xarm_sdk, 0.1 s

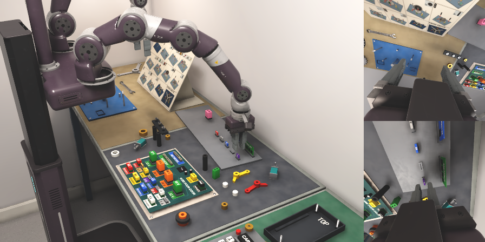R 478 -448 66, 0 1 -100, 98 -17 0, 18. L 387 146 289, 0 0 -100, 0 -100 0, 94. Base. Camera -301 -1407 846, 43 76 -48, 86 -51 -3
right.set_servo_cartesian([478.5, -448.0, 65.9, 180.0, -0.6, 80.0])
right.set_gripper_position(162)
left.set_servo_cartesian([387.3, 146.2, 288.8, -179.9, 0.1, 0.0])
left.set_gripper_position(850)
base.move(0.0, 0.0, 0.0)

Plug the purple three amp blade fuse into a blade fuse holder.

right.set_servo_cartesian([478.1, -447.7, 62.6, 179.9, -0.5, 80.1])
left.set_servo_cartesian([387.4, 146.3, 288.8, -180.0, 0.1, 0.0])
base.move(0.1, 0.0, 0.0)
